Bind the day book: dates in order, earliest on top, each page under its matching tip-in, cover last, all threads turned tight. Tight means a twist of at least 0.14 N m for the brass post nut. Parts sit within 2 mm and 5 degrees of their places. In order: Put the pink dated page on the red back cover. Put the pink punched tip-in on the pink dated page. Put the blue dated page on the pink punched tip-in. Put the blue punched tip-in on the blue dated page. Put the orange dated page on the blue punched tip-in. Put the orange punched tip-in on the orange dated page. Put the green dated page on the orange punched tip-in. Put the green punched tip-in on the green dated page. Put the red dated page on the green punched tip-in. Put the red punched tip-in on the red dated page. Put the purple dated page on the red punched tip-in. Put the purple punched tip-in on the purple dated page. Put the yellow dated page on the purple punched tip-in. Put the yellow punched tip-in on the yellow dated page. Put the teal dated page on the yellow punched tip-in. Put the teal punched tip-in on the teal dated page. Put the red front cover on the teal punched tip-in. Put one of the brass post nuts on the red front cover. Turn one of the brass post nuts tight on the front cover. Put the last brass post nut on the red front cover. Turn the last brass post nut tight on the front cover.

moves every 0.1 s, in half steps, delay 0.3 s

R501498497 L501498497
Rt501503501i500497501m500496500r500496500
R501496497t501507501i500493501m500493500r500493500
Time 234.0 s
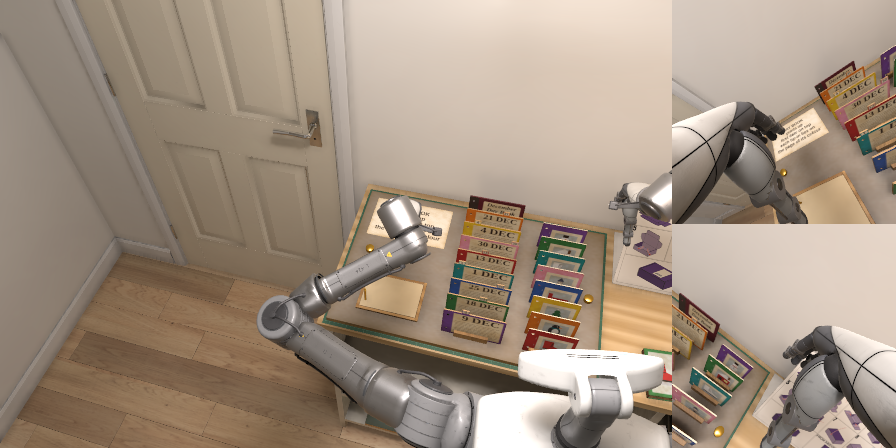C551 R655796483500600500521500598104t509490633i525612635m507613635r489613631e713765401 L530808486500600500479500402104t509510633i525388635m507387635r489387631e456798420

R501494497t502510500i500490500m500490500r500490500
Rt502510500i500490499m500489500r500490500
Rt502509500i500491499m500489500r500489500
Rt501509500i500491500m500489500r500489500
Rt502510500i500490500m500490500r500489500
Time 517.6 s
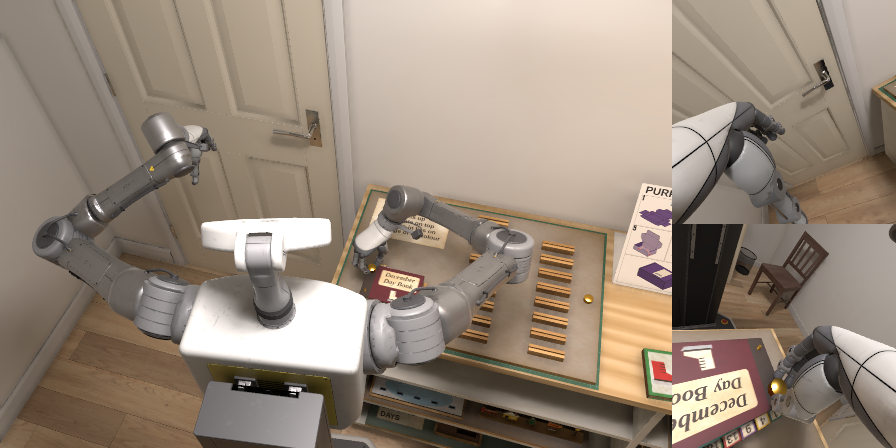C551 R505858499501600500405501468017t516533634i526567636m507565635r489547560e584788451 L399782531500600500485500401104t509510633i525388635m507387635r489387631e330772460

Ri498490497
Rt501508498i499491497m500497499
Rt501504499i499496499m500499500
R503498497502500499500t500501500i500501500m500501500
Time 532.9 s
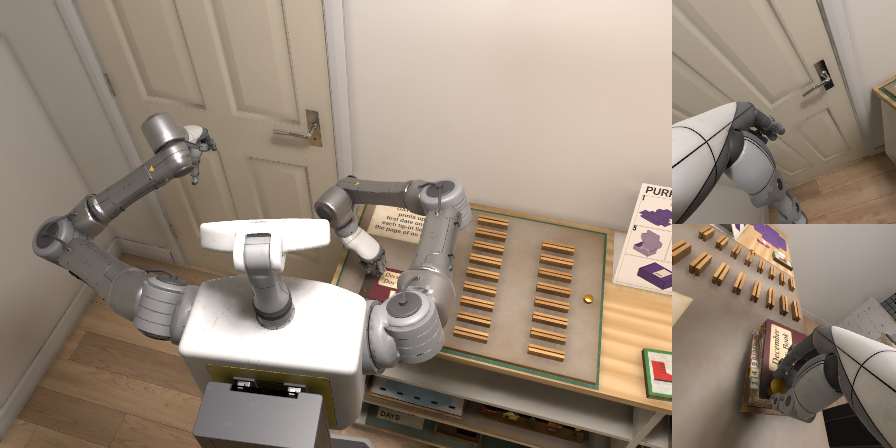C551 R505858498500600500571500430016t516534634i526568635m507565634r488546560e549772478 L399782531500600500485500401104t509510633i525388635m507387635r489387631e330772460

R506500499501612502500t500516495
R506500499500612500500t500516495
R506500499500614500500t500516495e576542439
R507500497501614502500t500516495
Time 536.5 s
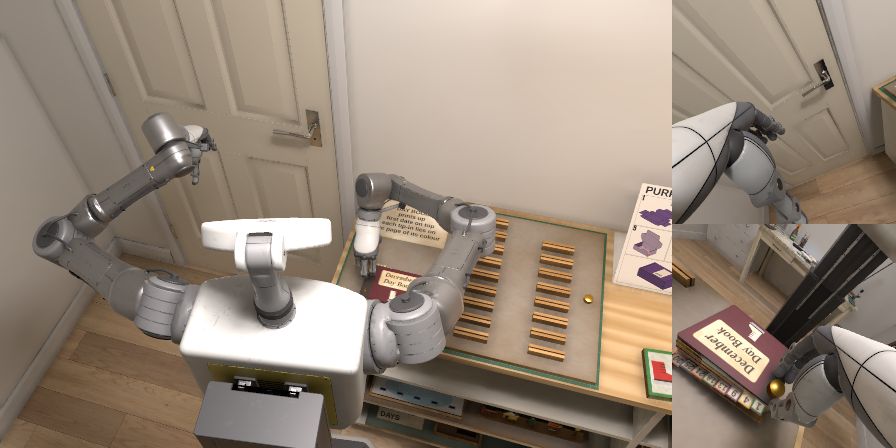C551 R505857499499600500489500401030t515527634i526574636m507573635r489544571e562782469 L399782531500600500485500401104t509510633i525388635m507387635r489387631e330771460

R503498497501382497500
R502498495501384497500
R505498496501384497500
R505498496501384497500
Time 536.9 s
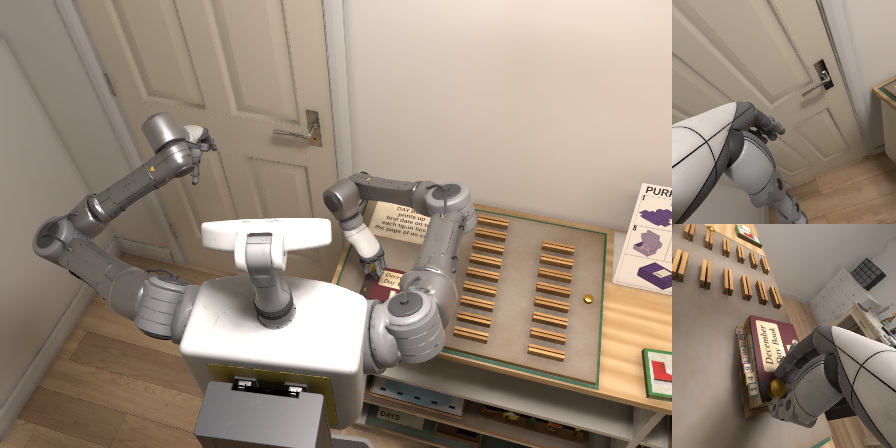C551 R505857499499600500566501425030t515527634i526574636m507573635r489544571e551772477 L399782531500600500485500401104t509510633i525388635m507387635r489387631e330772460

R503498497499386498500
R504498498500386500500
R504498498500386500500
R503496497500384500500
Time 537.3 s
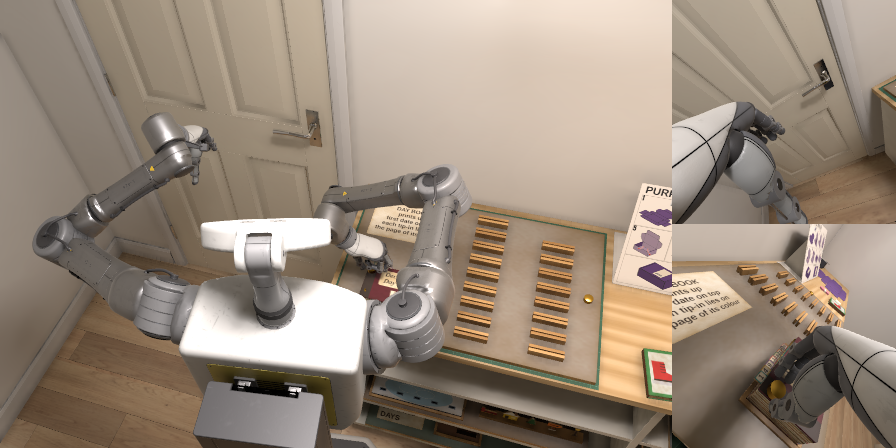C551 R505857498500600501600500499030t515527634i526574636m507573635r489544571e548761480 L399782531500600500485500401104t509510633i525388635m507387635r489387631e330772460

R503496497500384500500
R504498498500386500500e550448480
R504498498500386500500
R504498498501386502500
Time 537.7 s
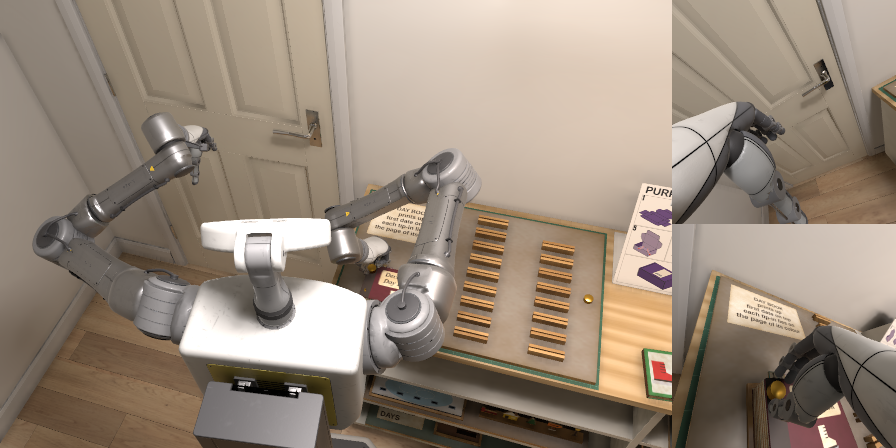C551 R506857498500600500568500574030t515527634i526574636m507573635r489544571e552749480 L399782531500600500485500401104t509510633i525388635m507387635r489387631e330772460

R504498498499394503500e569470463
R504498498501432502500
R504498500501474502500
hold
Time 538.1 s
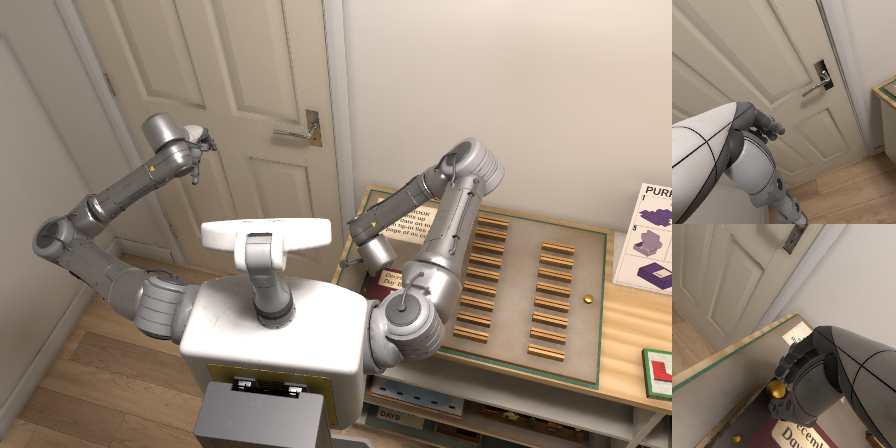C551 R506857498501600500491500600030t515527634i526574636m507573635r489544571e561738475 L399782531500600500485500401104t509510633i525388635m507387635r489387631e330772460

hold
hold
hold
R504500498t500503500i500495500m500497500e511512495
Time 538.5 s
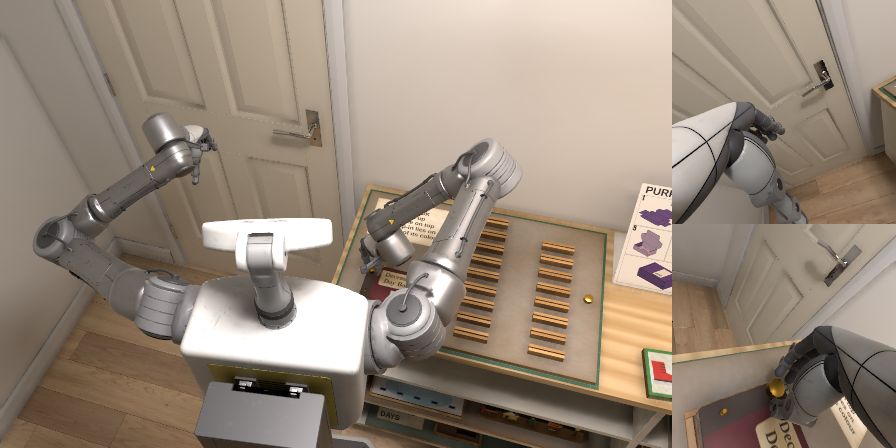C551 R506857498501600500461500592030t515527634i526574636m507573635r489544571e568736472 L399782531500600500485500401104t509510633i525388635m507387635r489387631e330771460

R504502498t501504500i500494500m500495500e517516493
R501504497i500494500m500495500e515518494
R501504497t501504500i500496499m500495500e511516495
Ri500499499
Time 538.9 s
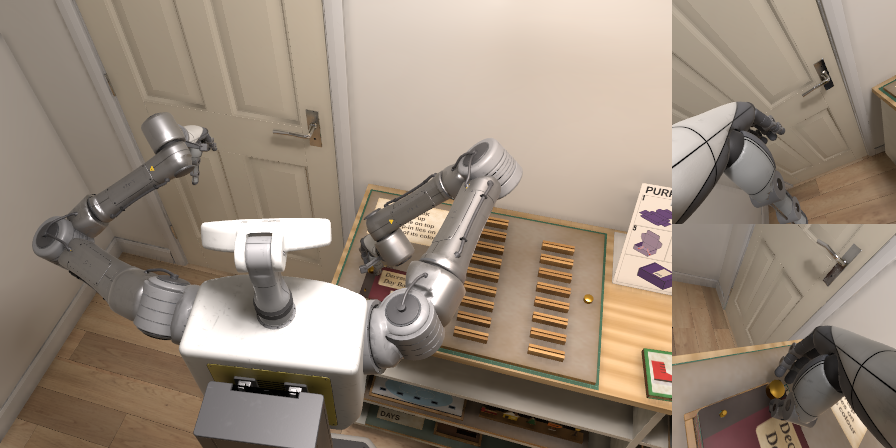C551 R506857499500600500461500592029t515528634i526573636m507573635r489544571e569737471 L399782531500600500485500401104t509510633i525388635m507387635r489387631e330771460

Rt500501500
R503500497500510500500t500505499i499495499m500498499r500500499
R503498497500526500500t501511497i499492498m500496498r500500497
R501498497501544502500t500508498i499493499
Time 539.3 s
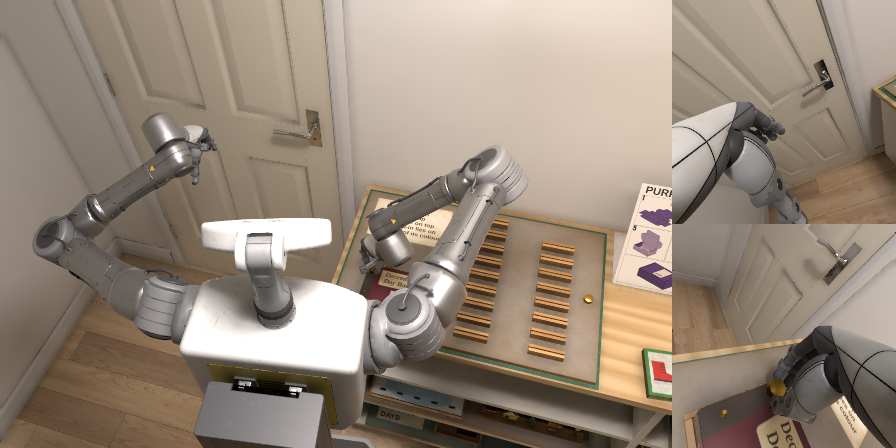C551 R506858499500600500462500592020t515532634i526569636m507567635r489544571e572740470 L399782531500600500485500401104t509510633i525388635m507387635r489387631e330771460

R501500497501562502500t500508497i498492498r500500497
R500500496500584500500t500510497i498492498r500500497e463544525
R498500496500600500500t501513496i498491497m500497498r500500497e439550531
R497500497501608497500t501514496i498490497r500500497
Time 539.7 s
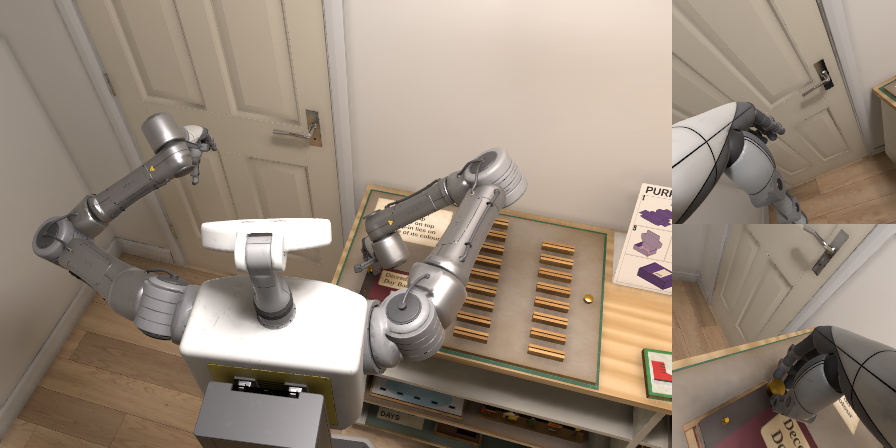C551 R506858499500600500478500598017t516533634i526568636m507565634r489544569e572743470 L399782531500600500485500401104t509510633i525388635m507387635r489387631e330772460

R497500497501612497500t501515496m500497499r500501497
R497498499500612500500t501515495r500501497
R497500499500612500500t501515495r500501497
R498500501500612500500t501515496
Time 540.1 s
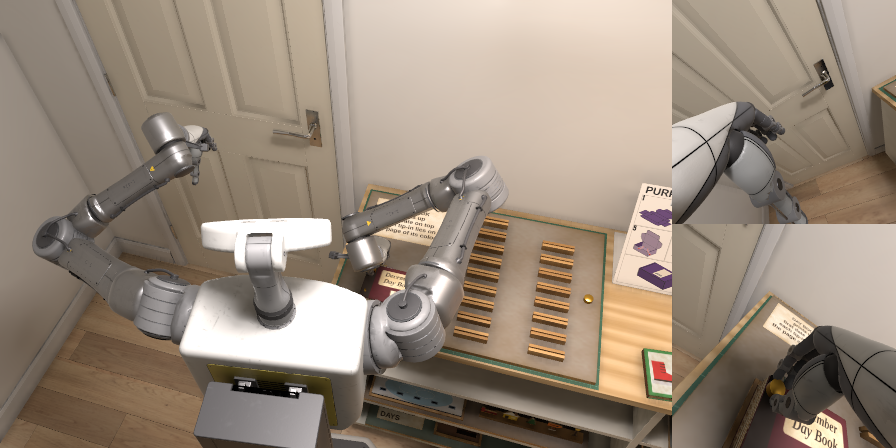C551 R506858498499600500534500594016t516533634i526567636m507564634r489544566e563753475 L399782531500600500485500401104t509510633i525388635m507387635r489387631e330771460

R500500500500612500500t501514496r500501498e456530510
R500502500500610500500t500514496e452506514
R499500503502612499500t500514496r499501499e465504511
R501500502502612499500t500514496
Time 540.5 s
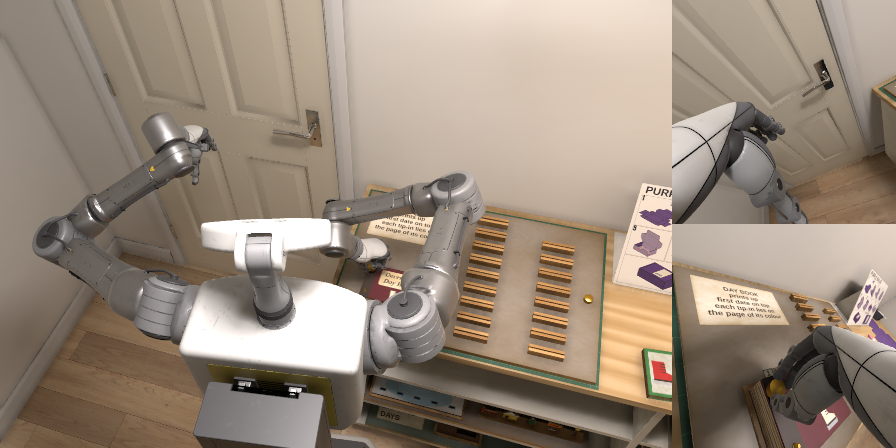C551 R506858498500600500591500541016t516534633i526567636m507564634r489545562e554767477 L399782531500600500485500401104t509510633i525388635m507387635r489387631e330771460

R501502502500612500500t500514496e499526494
R503502503501612502500t500513496
R503502503501612502500t500514496
R505502502501612502500t500513496
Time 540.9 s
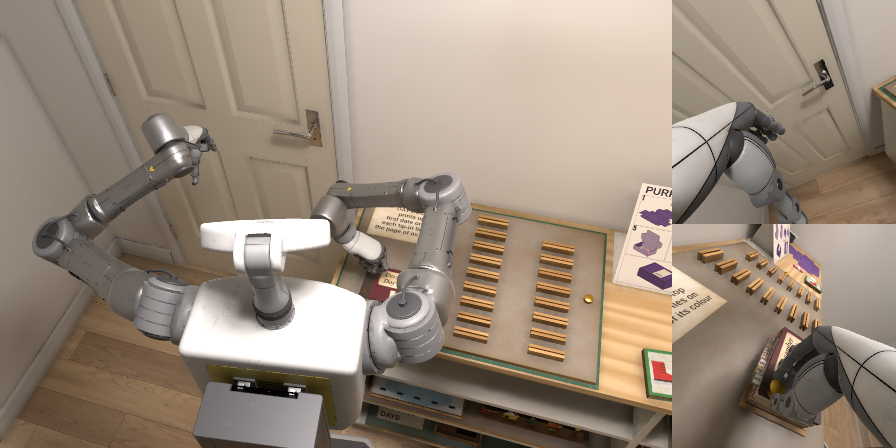C551 R505857498500600501589500454015t516534633i526568636m507564634r489546560e549769478 L399782531500600500485500401104t509510633i525388635m507387635r489387631e330772460

R505502502501612502500t500513496
R505502502501612502500t500513496
R505502502501612502500t500513496
R506502499501612502500t499513496
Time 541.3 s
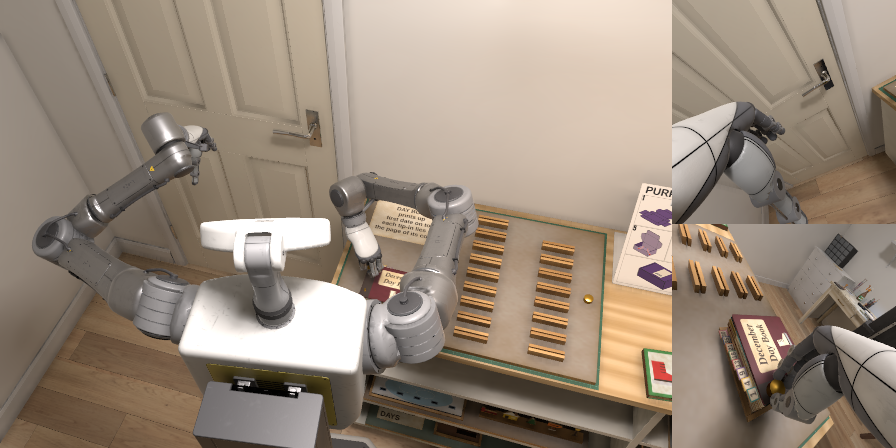C551 R505857498500600500529500404015t516534633i526568636m507564634r488546560e554776475 L399782531500600500485500401104t509510633i525388635m507387635r489387631e330771460

R506502499501614502500t499513496
R506502499501614502500t499513496
R506502499501612502500t499513496
R507502497501612502500t499513496
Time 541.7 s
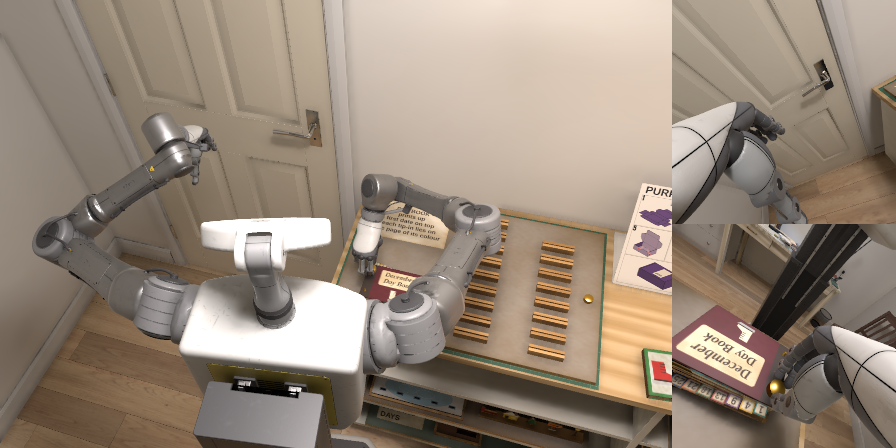C551 R505857499500600500452500412015t516534633i526568636m507564634r488546560e569782466 L399782531500600500485500401104t509510633i525388635m507387635r489387631e330771460

R507502497501606502500t499513496i499489497
R506502498502568504500t499513496
R503502497502526504500t499512496
R501502497503506501500t499511496
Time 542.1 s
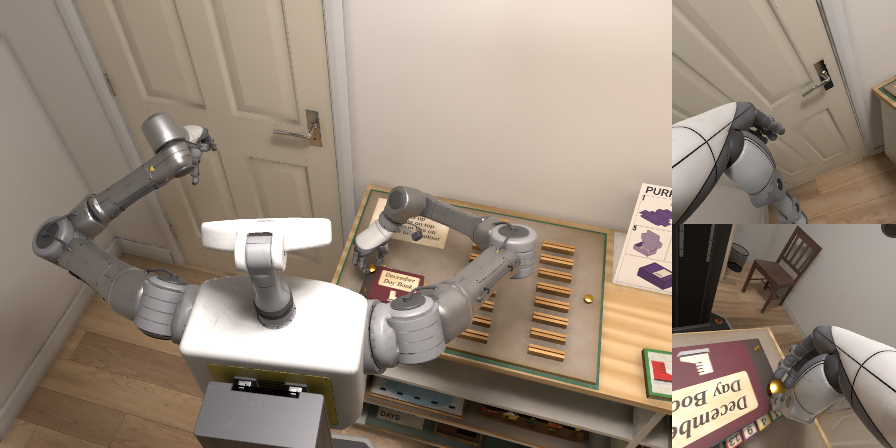C551 R505857499501600500404501474015t516535633i526568636m507564634r488546560e586784452 L399782531500600500485500401104t509510633i525388635m507387635r489387631e330771460

Rt498506498i498493497m500498499
Rt497502500i498495498m500501501r501499502
Rt498502500i499496499
R504502498500500500500t500501500i500498500m500499500r500500501
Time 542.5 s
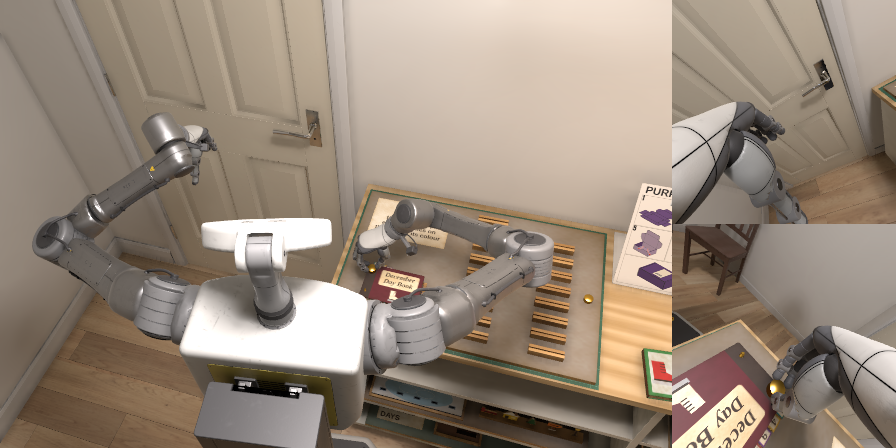C551 R506857499500600500400500504014t516535633i527567636m507565634r488546560e591782447 L399782531500600500485500401104t509510633i525388635m507387635r489387631e330771460

Ri501500500m500499499r499501499
R504502498t500501499m500500499r499501498
Rt500500499i500501500m500501500
Rt500499500m500501500
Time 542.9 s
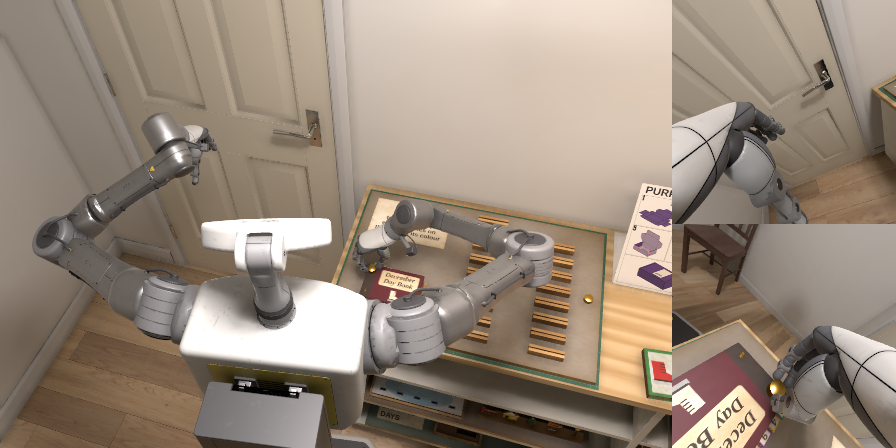C551 R506857499500600500400500504017t516533634i527568636m507566635r489545562e591782447 L399782531500600500485500401104t509510633i525388635m507387635r489387631e330771460

Rt500497500i499503500m500503500
Rt499496500i499504500m500504500
Rm500504500
Rt500499500i500502500
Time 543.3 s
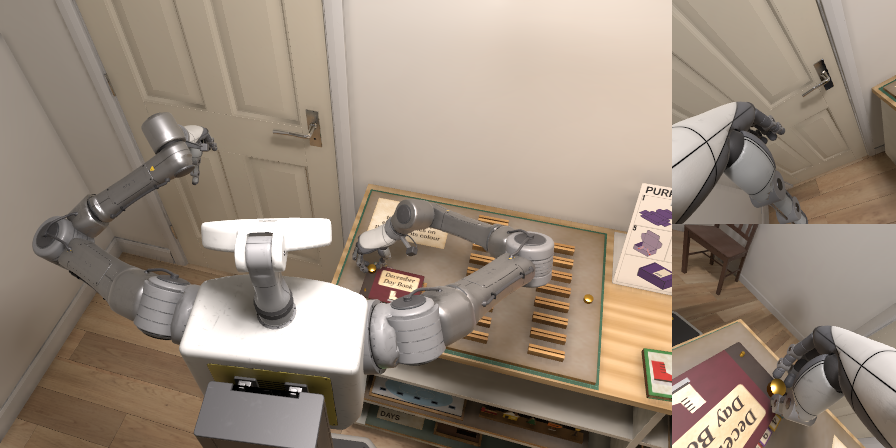C551 R506858499500600500400500504019t516533633i527570636m507567634r488546560e591782447 L399782531500600500485500401104t509510633i525388635m507387635r489387631e330771460

R501498497500498500500i500502499m500503500r501498505
R499496498500484500500t500499501r501499506
R499494498500466500500i499500500m500502501r501499506
R497494499502436499500r500499506
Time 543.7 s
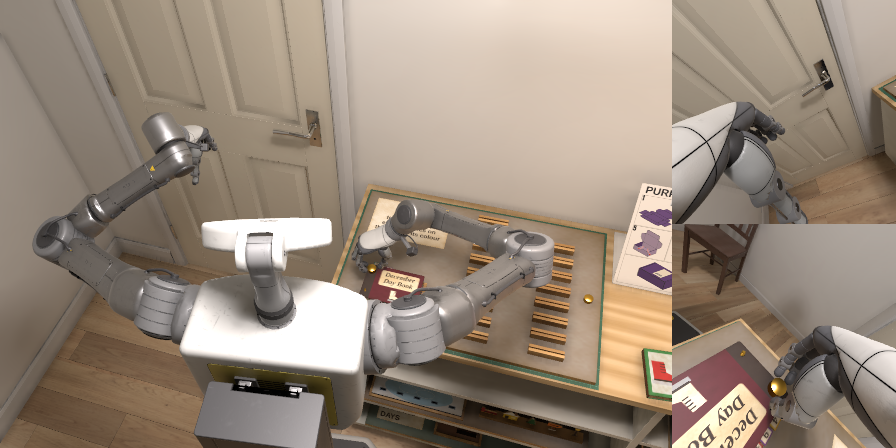C551 R506858499500600500400500504027t515529633i527573636m507571634r488546560e591782447 L399782531500600500485500401104t509510633i525388635m507387635r489387631e330771460

R499496498502412499500t500499500r500499505
R497494499500400500500t500499500r500499504
R497496499499398498500
R497496499499396498500
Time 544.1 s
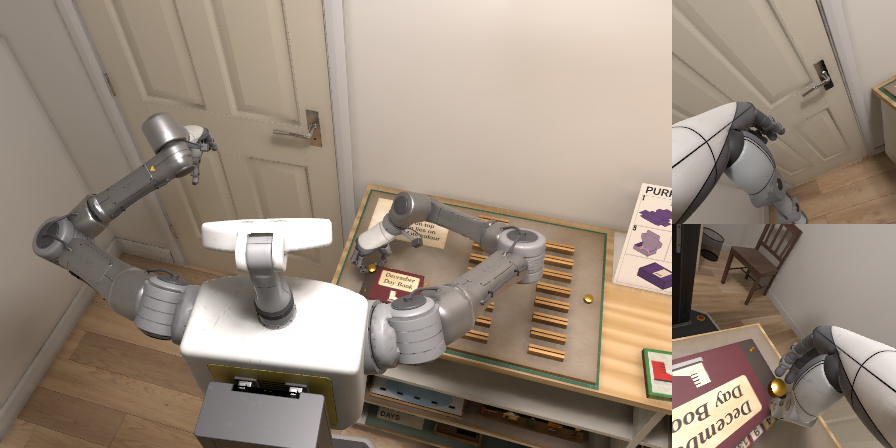C551 R506857499500600501404500471029t515528634i526574636m507574635r489544569e587784450 L400781531500600500485500401104t509510633i525388635m507387635r489387631e330771460

R498498496499396498500
R498496496499396498500
R498498496500404496500
R499498498500438496500
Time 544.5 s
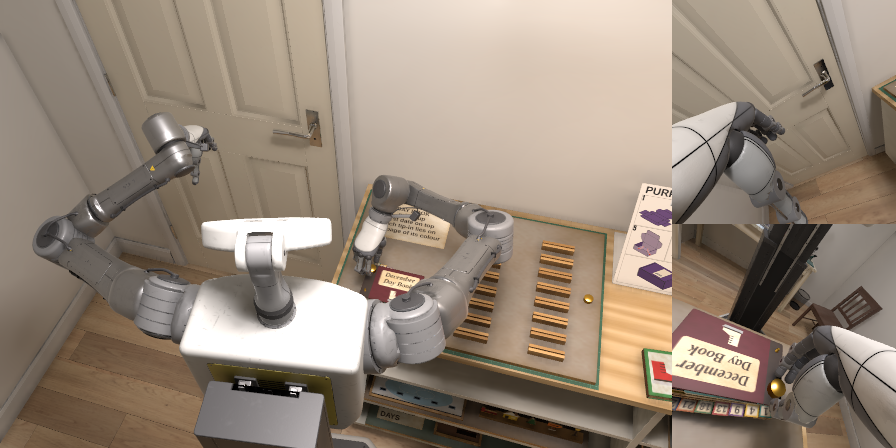C551 R505857499499600501441500420030t515528634i526574636m507574635r489543571e573782463 L399782531500600500485500401104t509510633i525388635m507387635r489387631e330771460

R501498497501474497500
hold
hold
hold
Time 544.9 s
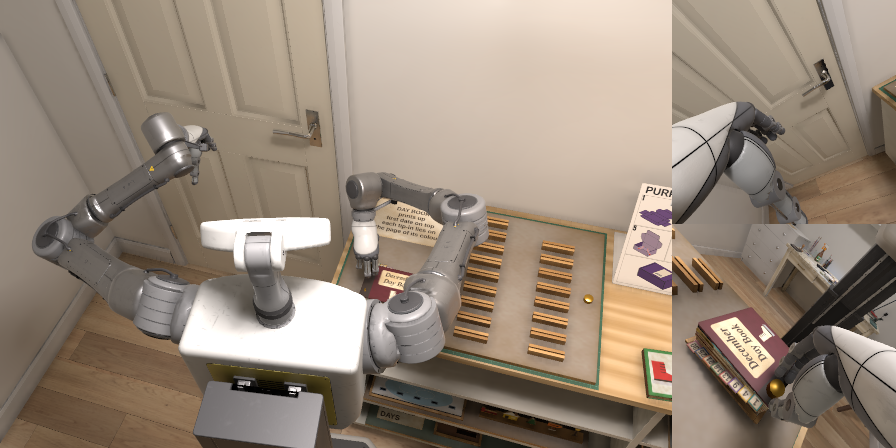C551 R505857499500600500501500400030t515528634i526574636m507574635r489543571e559778472 L399782531500600500485500401104t509510633i525388635m507387635r489387631e330771460

hold
hold
R500498496
hold
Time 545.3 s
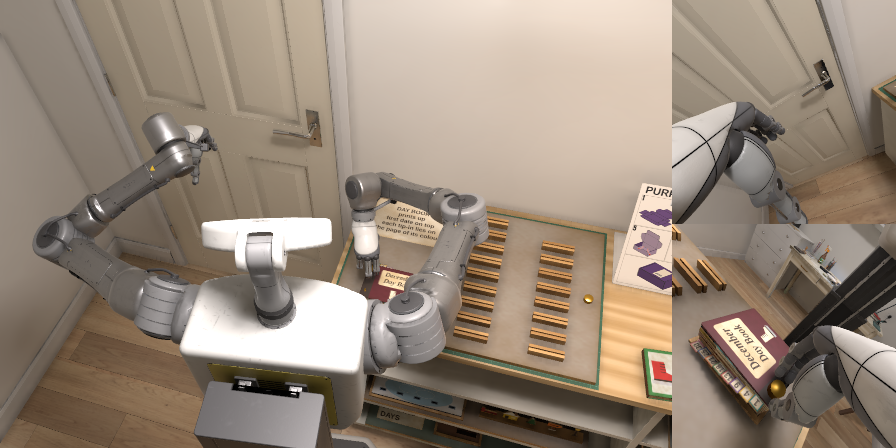C551 R505857499500600501502501400030t515528634i526574636m507574635r489543571e559778472 L399782531500600500485500401104t509510633i525388635m507387635r489387631e330771460

hold
R501500497
hold
R501500497t500502501i500495500m500496500
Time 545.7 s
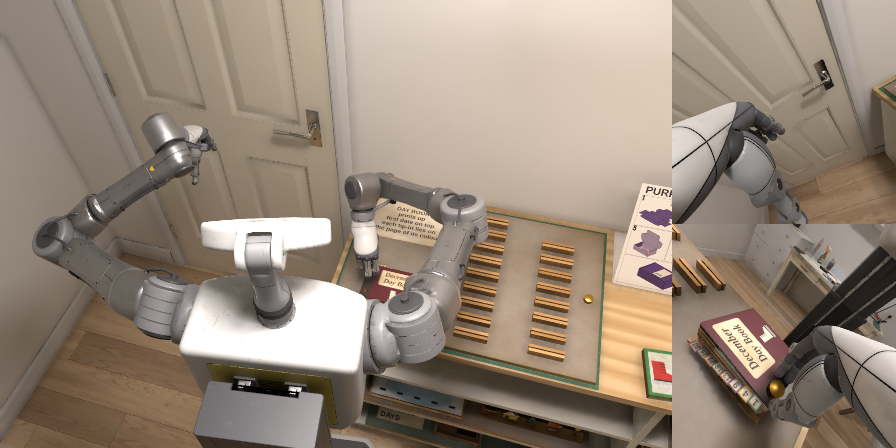C551 R505857499500600501501501400030t515528634i526574636m507574635r489543571e559778472 L399782531500600500485500401104t509510633i525388635m507387635r489387631e330771460

R501502497t501506501i500494500m500493500
R501506497t501509501i500493500m500493500
R499508498t501506500m500495500
Rt500502499i500497499m500499500
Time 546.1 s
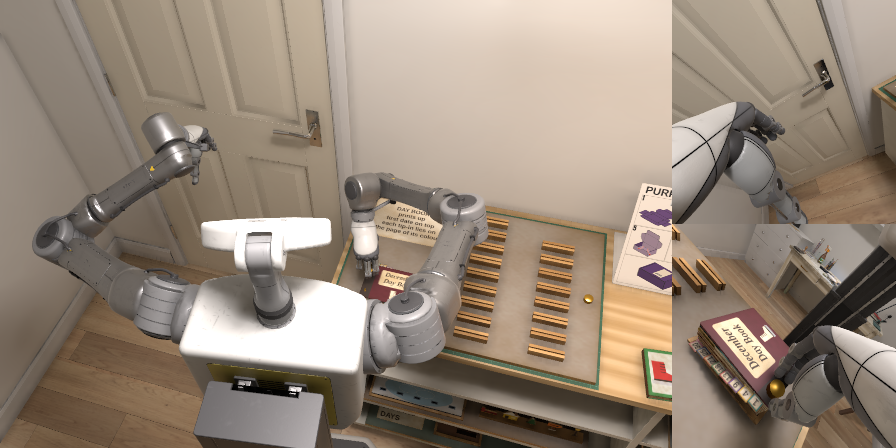C551 R505857499500600501501501400027t515528634i526571636m507572636r489543571e559778472 L399782531500600500485500401104t509510633i525388635m507387635r489387631e330771460

R502504499t502516495i498490497m500493497r500500498
Rt503530488i497483494m499488494r500500497
Rt505537483i496478492m499483492r500500497
R501498497500518500500t504537482i496478491m499484492r500500497
